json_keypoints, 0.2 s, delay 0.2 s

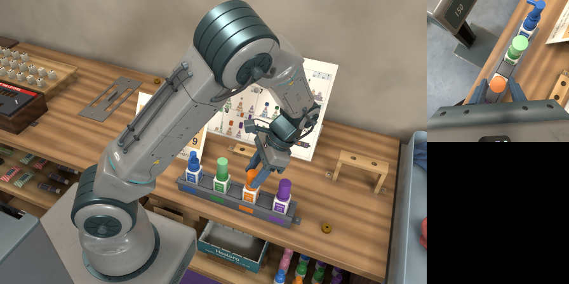R 369 -190 120, -23 34 -91, 83 56 0, 43. Base. Camera -251 -364 832, 66 31 -68, 42 -91 0
{"arm": {"points": [397.1, -230.7, 229.2, 342.9, -207.4, 120.0, 395.3, -172.0, 119.8]}, "base": [0.0, 0.0, 0.000]}

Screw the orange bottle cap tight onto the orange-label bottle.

{"arm": {"points": [378.5, -200.7, 237.3, 345.2, -210.3, 118.2, 392.2, -168.1, 118.4]}}
